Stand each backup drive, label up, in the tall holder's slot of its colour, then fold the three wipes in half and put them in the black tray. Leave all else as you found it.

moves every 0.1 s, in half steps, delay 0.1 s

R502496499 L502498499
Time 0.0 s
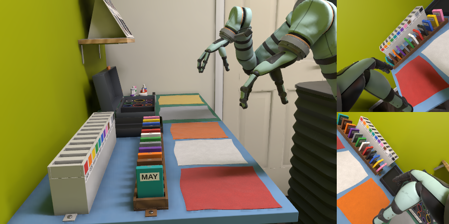C514 R538525501500600500401500485081t513490603i518589604m503590605e590528554 L550533400500600500599500515081t513510603i518411604m503410605e621543409

R502504499e492484524 L502504499e500508478
R502518499e479460562 L502518499e501524444
R502534499e473452576 L502536499e500538422
R502544499e473456567 L501546497e499542411
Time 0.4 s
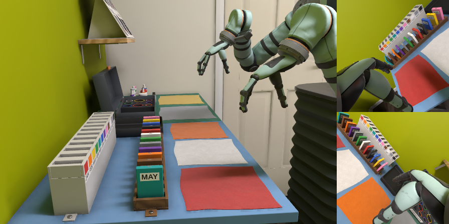C514 R538528501500600500401500485081t513490603i518589604m503590605e588523560 L550537400500600499599500515081t513510603i518411604m503410605e622546403

R502546499e475460554 L501548497e499536407
R502540499e476464543 L502542499e496528415
R503528501e476464532 L504528500e486530453
R504512500e478460524 L504510500e484528490
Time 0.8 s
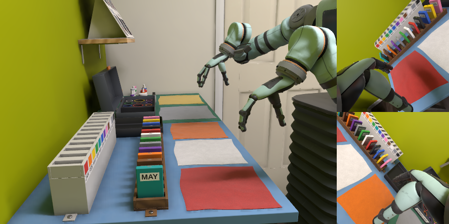C514 R538539500500600500401500485081t513490603i518589604m503590605e583515573 L550548400500600499599500516081t513510603i518411604m503410605e622554383

R503498501e488466512
Re497482504
hold
hold
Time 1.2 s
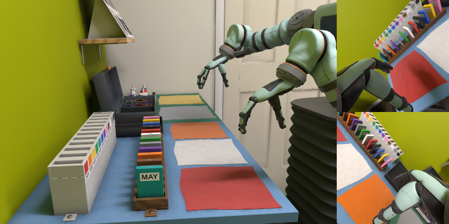C514 R538540501500600500401500485081t513490603i518589604m503590605e580508576 L550548400500600500599500515081t513510603i518411604m503410605e620557382

hold
B504500499
B515500495
B529500490
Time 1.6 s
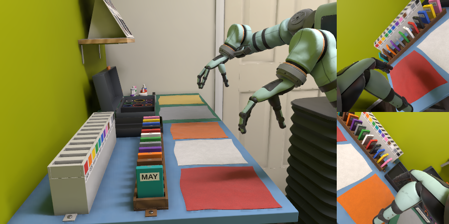C514 R538539501500600500401500485081t513490603i518589604m503590605e579508576 L549548400500600500599500515081t513510603i518411604m503410605e619557382

B542499486
R488504497 B551499483
B555499481
B554499481
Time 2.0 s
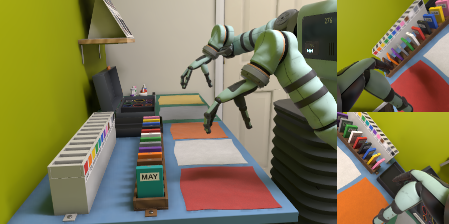C514 R520540503500600500401500489081t513490603i518589604m503590605e567509576 L526549402500600500599500511081t513510603i518411604m503410605e599557381

B550499483
B542500486
B530500490
B516500494
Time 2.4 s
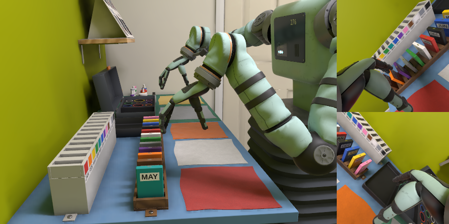C514 R501540507501600500400501494081t513490603i518589604m503590605e552508578 L503549406501600500600499506081t513510603i518411604m503410605e573557381

hold
hold
hold
hold
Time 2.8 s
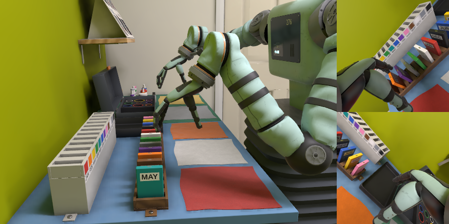C514 R501539508500600500400500495081t513490603i518589604m503590605e549508578 L502548406500600500600500505081t513510603i518411604m503410605e569557382

hold
hold
hold
hold
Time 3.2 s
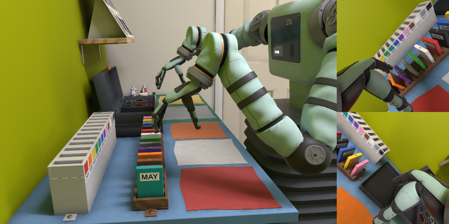C514 R499540507500600500400500495081t513490603i518589604m503590605e549509578 L500549406500600500600500505081t513510603i518411604m503410605e568557381

hold
hold
L493498499
L484500499t500498501i500502501m500502500
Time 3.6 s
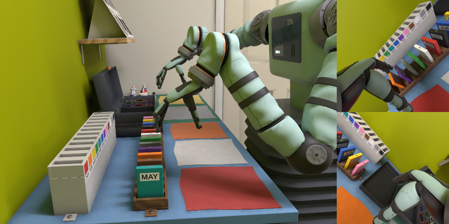C514 R500540507500600500400500495081t513490603i518589604m503590605e549508578 L501548406500600500600500505081t513510603i518411604m503410605e568557381

L472500498t500494502i500504501
L462500496t500498501i500502501
L452502497t500493502i500505501m500504500
L448506499t500499500i500502500m500503500
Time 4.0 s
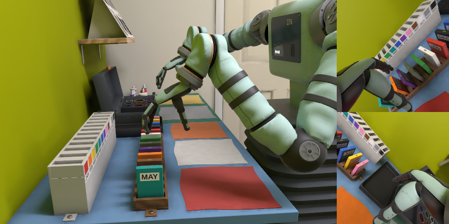C514 R500540507500600500400500495081t513490603i518589604m503590605e549509578 L493549406501600500600499505081t513507604i518414605m503412605e564555380

L456514497t500497501i500503501m500501500
L470522497t500491501i500505501m500502500
L488520497501502502500t500499500i500501500
L499514498t500493501i500505500m500504500
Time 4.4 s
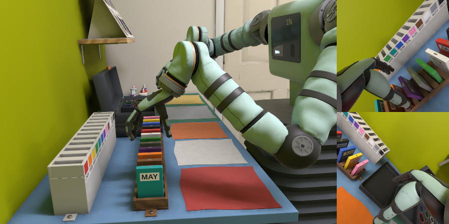C514 R500540507500600500400500495081t513490603i518589604m503590605e549508578 L484553406501600500600499505071t513500606i518419606m504415605e560552378

L502506499t500506499i500497499m500501500
Li500497499
Lm500499500
L502498499
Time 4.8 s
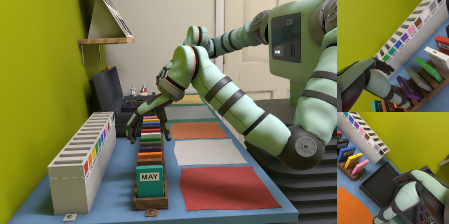C514 R500540507500600500400500495081t513490603i518589604m503590605e549508578 L484555406500600500600500504074t513504605i518418606m504417605e561552377

hold
hold
L504496498
L504494498
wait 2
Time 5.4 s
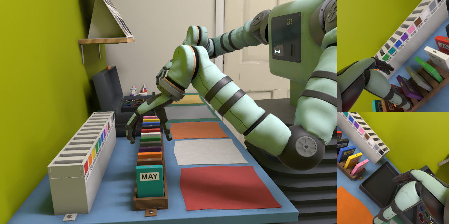C514 R500540507500600500400500495081t513490603i518589604m503590605e549508578 L484555406500600500600500504076t513505605i518417605m504417605e561552377

hold
L503500501
L503504501t500499500
L503510501t500497501i500503501m500502500
L500516500t500499500i500501500m500501500
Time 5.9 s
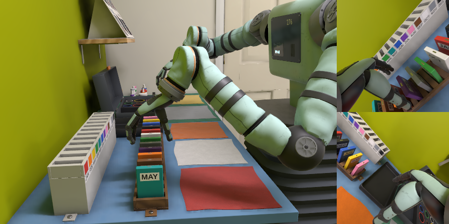C514 R500540507500600500400500495081t513490603i518589604m503590605e549508578 L484556406500600500600500504076t513505605i518417605m504417605e561552377

L500522500t500497501i500504501m500502500
L501524502t500490501i500507501m500504500
L501522502t499500500i500499500m500501500
L502518499t500494501i500504500m500503500
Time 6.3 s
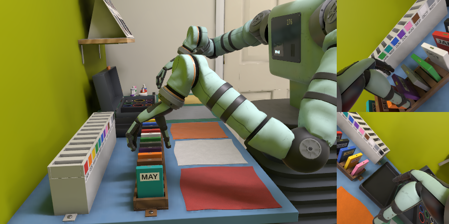C514 R500540507500600500400500495081t513490603i518589604m503590605e549508578 L484561406500600500600500504069t513501606i518421606m504419605e564553376

L502512499t500505498i500496499m500498500
L502506499
L502502499
hold
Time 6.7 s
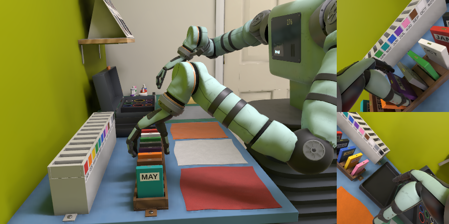C514 R500540507500600500400500495081t513490603i518589604m503590605e549508578 L484564406500600500600500504068t513500605i518420606m504419605e565554375

hold
hold
Lt500494500i500505500m500505500
hold
Lt500494500m500505500
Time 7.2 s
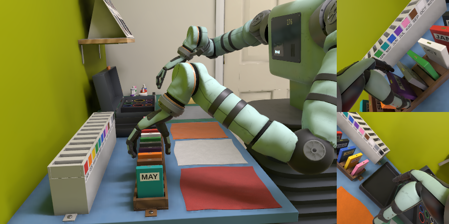C514 R500540507500600500400500495081t513490603i518589604m503590605e549508578 L484564406500600500600500504067t513500604i518421605m504420605e565554375

Lt500494500i500504500m500505500
Lt500494500i500505500m500505500
Lt500494500m500505500
Lt500495500i500505500m500505500
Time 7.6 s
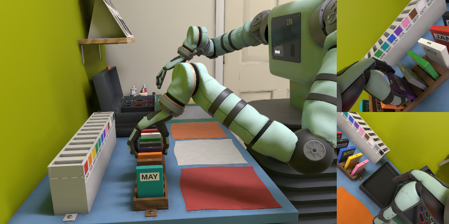C514 R500540507500600500400500495081t513490603i518589604m503590605e549508578 L484564406500600500600500504055t513494604i518426605m504426605e565554375

Lt500497500i500502500m500501500
Lt500489500i500506500m500503500
Lt501481498i500510499m500506499
Lt501478497i500512499m500507499
Lt501478497i499514499m500509499
Lt500479496m501514498
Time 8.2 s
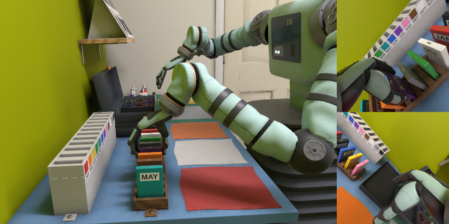C514 R500540507500600500400500495081t513490603i518589604m503590605e549508578 L484564406500600500600500504047t513489604i518433605m503426605e565554375

Lm501517497
Lt501480496i499503499m501518497
Lt500490499i500501500m501509499
L502498499501498502500t501500500i500499500m501500500
L502494499t500501500m500499500
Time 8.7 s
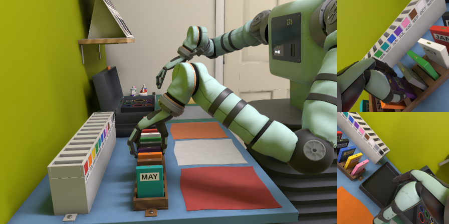C514 R500540507500600500400500495081t513490603i518589604m503590605e549509578 L484564406500600500600500504043t513488604i518439605m502425605e565554375

L502488499t500501500i500498500m500499500
L501478497t500499500i500499500
L501468497t501500500i500498500m500499500
L501468497t500506500i500493500m500494500
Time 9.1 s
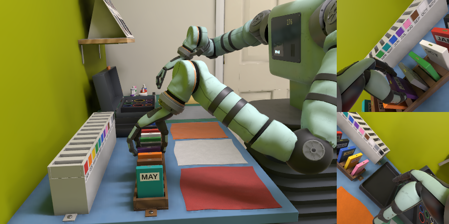C514 R500540507500600500400500495081t513490603i518589604m503590605e549509578 L484562406500600500600500505047t513490605i518437605m502423605e564554376

L501474497t500514500i500484501m501488500
L503484496t500518500i499482501m501488500
Lt500513500i500484500
L502496499m500498499
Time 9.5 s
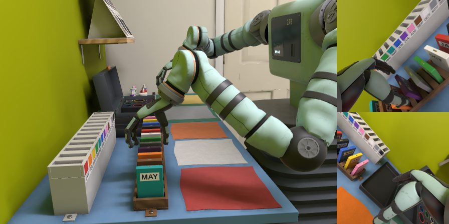C514 R500540507500600500400500495081t513490603i518589604m503590605e549508578 L484557406500600501600500505071t513501605i518423606m503413606e562553376

Lm500501500
Lm500503500
Li499500500m500503500
Li498499500m500515499
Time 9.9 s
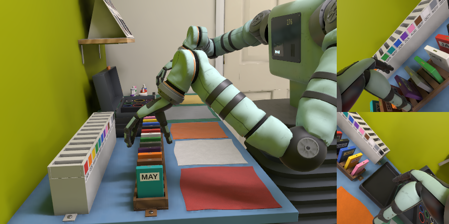C514 R500540507500600500400500495081t513490603i518589604m503590605e549508578 L484557406500600500600500505081t513507604i518414605m503411605e562553376

Lt500502499i497498499m501538486
Lt500503499i496497499m501545470
Lm502535461
Li498497499m501516470
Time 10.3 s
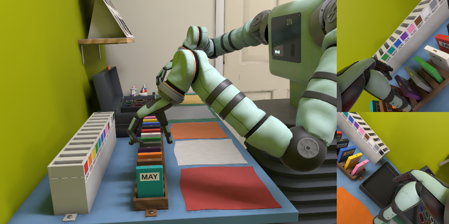C514 R500540507500600500400500495081t513490603i518589604m503590605e549508578 L484557406500600500600500505065t513509604i515414605m504447593e562553376

hold
hold
Lm500500498
L502500499t500499500i499501500m500500499
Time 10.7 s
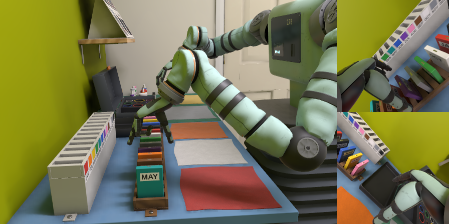C514 R500540507500600500400500495081t513490603i518589604m503590605e549508578 L484557406500600500600500505061t513510603i513411604m505463564e562553376

L502504499498498501500
L500508500498496501500t500496501i500501500
L500516500500496500500t500497501i500501500
L499520498500496500500t500495501i500501500
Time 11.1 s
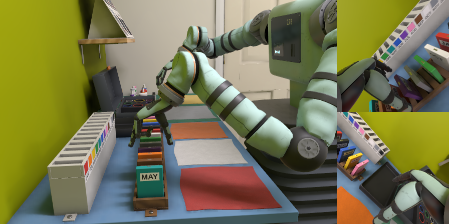C514 R500540507500600500400500495081t513490603i518589604m503590605e549508578 L484558406499600500600501506057t513509603i513415605m505463563e563553377

L501522497500496500500t500491502i500505502m500500499
L502518499t500497500i500499499m500500499
L502510499t500496501i500501500
L502504499t500490501i500508501m500500498
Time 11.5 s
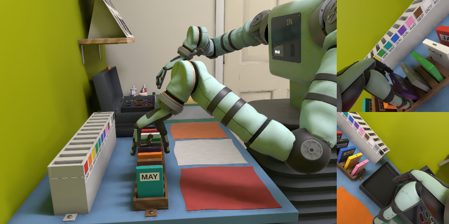C514 R500540507500600500400500495081t513490603i518589604m503590605e549508578 L483563406500600500600500509048t513502605i513420606m505463562e565554376

Lt500498500i500501500m500500501
Lt500493501i500507501m500500499
Lt500505499i500495499m500500501
Lt500501499i500500499m500500501
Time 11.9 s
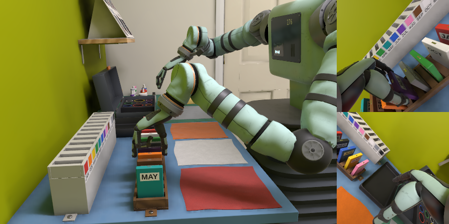C514 R500540507500600500400500495081t513490603i518589604m503590605e549508578 L483564406500600499600501509041t513497606i513423607m505463562e565554376

hold
Lt500499499
Lt500497500i500503500
Lt500496500i500504500
Lt500496500
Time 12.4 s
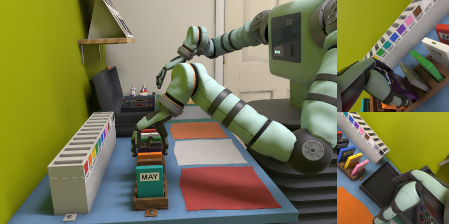C514 R500540507500600500400500495081t513490603i518589604m503590605e549508578 L483564406500600500600501509041t513497605i513423606m505463562e565554376

Li500503500
Lt500497500i500503500
Lt500502500i500504500
Lt500497500i500503500
Lt500488500i500510500m500500498
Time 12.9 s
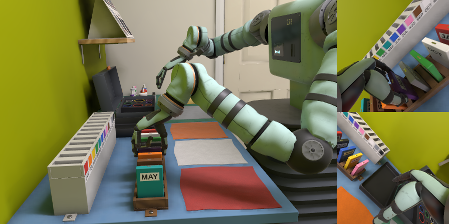C514 R500540507500600500400500495081t513490603i518589604m503590605e549508578 L483564406500600500600501509036t513495605i513428606m505463563e565554376

Lt501479498i501517498m500500497
Lt501479498i501519498
Lt501479497i502521497m500500497
Lm500500497
hold
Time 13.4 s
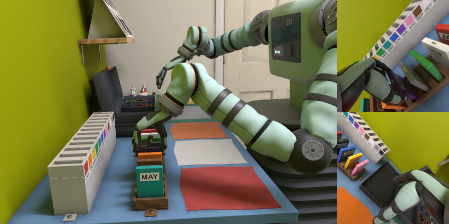C514 R500540507500600500400500495081t513490603i518589604m503590605e549508578 L483564406500600500600500509033t513492605i513429606m505463559e565554376

Lm500500497
hold
hold
L502490499m500500498
L502480499
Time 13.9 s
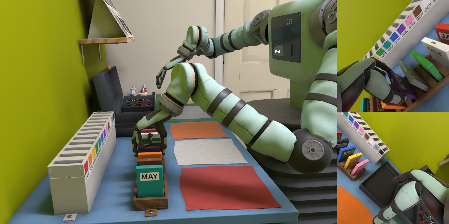C514 R500540507500600500400500495081t513490603i518589604m503590605e549508578 L483564406500600499600500509033t513492605i513429606m505463555e565554376

L502468499
L502456499m500499498
L502440499e470486510
L503428501
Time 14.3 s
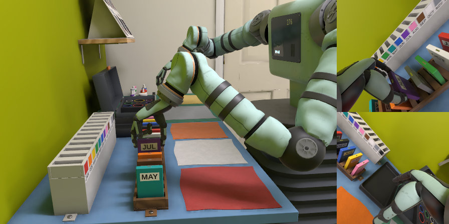C514 R500540507500600500400500495081t513490603i518589604m503590605e549508578 L483557406500600500600500509033t513492605i513429606m505463553e562553378

L501418502
L496414506
L481426525499502498500
L466444548e437456526
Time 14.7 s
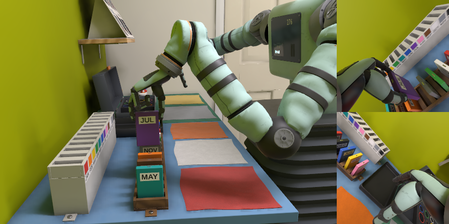C514 R500540507500600500400500495081t513490603i518589604m503590605e549508578 L482540407499600500600501509033t513492605i513429606m505462553e553549384

L455464562500502500500e443450506
L448480566501502502500
L445486569501504502500
L444488568
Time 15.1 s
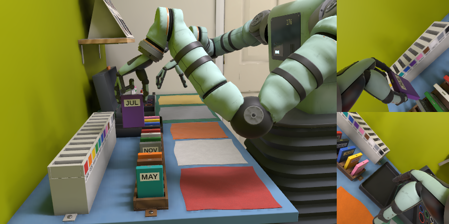C514 R500540507500600500400500495081t513490603i518589604m503590605e549508578 L471533421500600499600500507033t513492605i513429606m505462552e541539389

L435492554501502502500
L425496534501502502500
L424500513
L430502499
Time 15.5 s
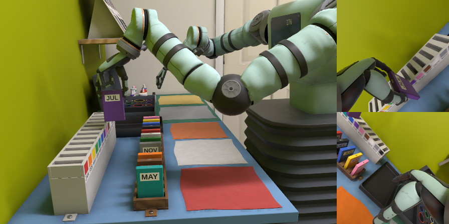C514 R500540508500600500400500495081t513490603i518589604m503590605e549508578 L456532432501600499600499505034t513492605i513429606m505462552e531528395

L443502492
L454500493
L469500495
L482500495
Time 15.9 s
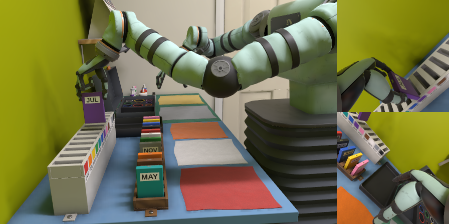C514 R500540507500600500400500495081t513490603i518589604m503590605e549508578 L443533431501600499600499505034t513492605i513429606m505462552e526518397

L494498496
hold
hold
L503498496501500502500
